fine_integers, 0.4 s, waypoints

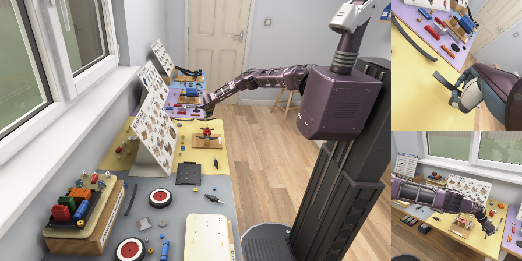R 449 -572 42, 0 -1 -100, -1 -100 1, 2, tips 15 27 91, 15 47 92, 5 36 58, -8 35 51, -18 34 46. Base. Camera 501 751 734, 1 -86 -50, -100 -3 3
44892,-57151,4189,31355,-140,-71,237,1457,2678,9051,1541,4719,9174,539,3630,5771,-804,3459,5109,-1784,3394,4642,0,0,0

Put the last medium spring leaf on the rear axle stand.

44856,-57158,12519,31356,-138,-79,0,1470,2913,8963,1555,4498,9066,533,3631,5763,-809,3469,5092,-1761,3400,4647,8,2,0
